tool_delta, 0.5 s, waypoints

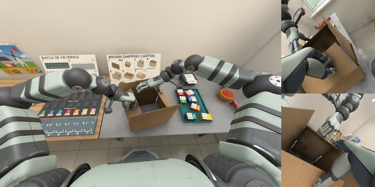R 51 433 316, -22 96 -16, -96 -24 -12, 81, tips 12 -31 89, 18 110 89, 3 111 91, -11 111 87. L -54 439 226, 2 99 -17, -92 -5 -40, 6, tips 13 -29 105, 18 -50 106, 4 -45 103, -10 -48 101. Base. Head -4 54. Camera 670, 0 81 59, 100 0 0

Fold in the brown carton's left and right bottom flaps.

R495507558525500500500t500500500i500500500m500500501r500500500 L498482530500500500507t500500500i500498500m499488504r499496501
